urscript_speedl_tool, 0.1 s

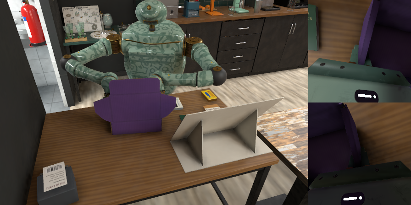R -221 712 903, 3 94 -34, -99 -1 -11, 9. L 17 718 935, 2 95 -31, -99 -1 -11, 9. Base. Camera 739, -1 55 83, 100 1 0

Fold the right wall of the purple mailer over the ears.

speedl(in_tool([-0.009, 0.004, 0.022, 0.00, 0.00, 0.00]), a=5) # right
rq_move(240) # right
speedl(in_tool([0.000, 0.000, 0.000, 0.00, 0.00, 0.00]), a=5) # left
rq_move(239) # left
set_base([0.000, 0.000, 0.00])
